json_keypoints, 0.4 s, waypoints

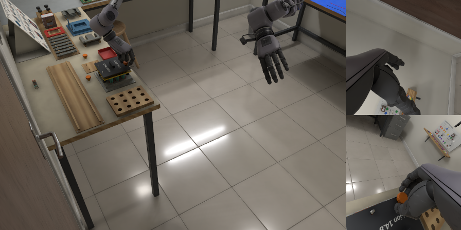R 256 -366 898, 2 -1 -100, 2 100 -1, 28, tips 15 26 124, 22 69 125, 5 68 125, -11 40 66, -27 38 59. L 480 332 1119, 34 53 -78, -92 2 -39, 96, tips 15 12 123, 26 -105 124, 5 -106 125, -16 -106 122, -40 -102 103. Base. Camera 1427 305 1778, -68 -25 -69, -32 95 -2
{"right": {"points": [254.1, -365.0, 1018.1, 255.5, -389.9, 898.3, 256.5, -342.3, 897.9], "thumb": [15.1, 25.8, 124.1], "index": [22.4, 68.6, 125.0], "middle": [5.0, 68.2, 125.1], "ring": [-11.3, 40.0, 65.8], "little": [-27.0, 37.5, 59.2]}, "left": {"points": [439.6, 268.5, 1212.5, 426.7, 333.3, 1096.8, 533.7, 330.8, 1141.6], "thumb": [15.0, 12.0, 123.1], "index": [25.9, -105.4, 124.4], "middle": [5.0, -106.2, 125.3], "ring": [-16.1, -106.3, 121.7], "little": [-39.7, -102.0, 103.2]}, "base": [0.0, 0.0, 0.000]}

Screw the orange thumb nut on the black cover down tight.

{"right": {"points": [257.7, -365.9, 1019.3, 273.3, -384.1, 899.3, 241.7, -348.3, 899.3], "thumb": [15.1, 25.8, 124.2], "index": [22.2, 68.1, 124.8], "middle": [5.0, 67.7, 125.7], "ring": [-11.6, 40.8, 65.3], "little": [-27.3, 37.5, 59.3]}, "left": {"points": [439.7, 269.1, 1212.4, 426.8, 333.7, 1096.5, 533.8, 331.2, 1141.3]}, "base": [0.0, -0.1, 0.000]}
